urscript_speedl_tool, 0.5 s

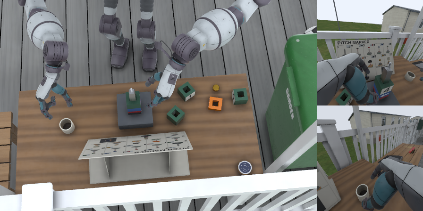R -430 1697 636, 35 80 -48, -82 1 -58, 48, tips 22 11 154, 21 105 154, 9 54 93. L -49 1607 667, -57 82 -2, -3 0 100, 48, tips 22 -11 153, 21 -104 155, 9 -54 91. Camera 1804, -1 93 36, 100 1 0

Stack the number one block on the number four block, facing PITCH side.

speedl(in_tool([0.000, 0.000, 0.000, 0.00, 0.00, 0.00]), a=5) # right
rq_move(151) # right
set_thumb([0.000, 0.000, 0.000]) # right
set_index([0.000, 0.000, 0.000]) # right
set_middle([0.000, 0.000, 0.000]) # right
speedl(in_tool([-0.149, 0.018, -0.024, -0.40, 0.09, 0.51]), a=5) # left
rq_move(152) # left
set_thumb([0.000, 0.000, 0.000]) # left
set_index([0.000, 0.000, 0.000]) # left
set_middle([0.000, -0.002, 0.002]) # left
